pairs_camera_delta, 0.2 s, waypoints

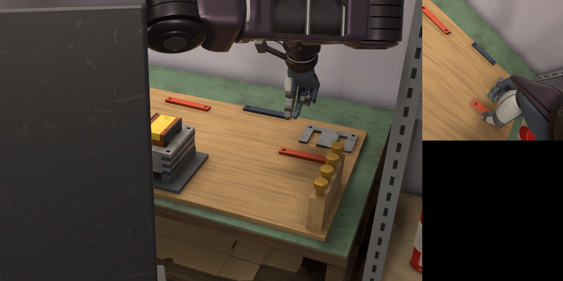R 168 -58 1261, -16 97 17, 36 -10 93, 28, tips 13 19 105, 20 60 106, 5 60 105, -8 34 55, -18 33 50. Base. Camera 700, 1 -86 -51

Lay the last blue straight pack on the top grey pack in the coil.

position x=-5 y=-16 z=+64 rotation rx=+2.5 ry=+0.7 rz=-1.1 grip=+1 thumb thumb_x=+0 thumb_y=+0 thumb_z=+0 index index_x=+0 index_y=+0 index_z=+0 middle middle_x=+0 middle_y=+0 middle_z=+0 ring ring_x=+0 ring_y=+0 ring_z=+0 little little_x=+0 little_y=+0 little_z=-1
